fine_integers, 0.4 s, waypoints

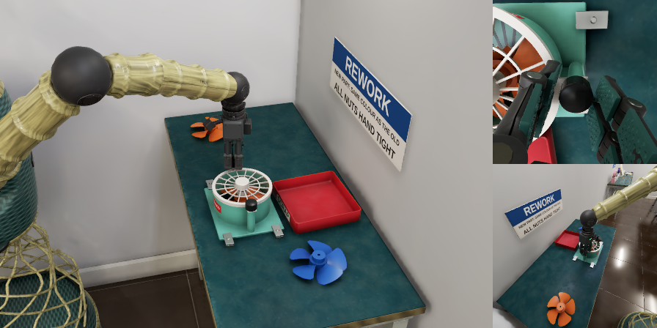R 756 -270 112, -1 0 -100, 41 91 0, 39. Camera 318 -1510 1025, 29 76 -58, 93 -36 0
75582,-26969,11190,-6644,-30643,9,3911

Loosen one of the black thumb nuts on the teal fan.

75606,-26940,11282,-19433,-24684,34,3914
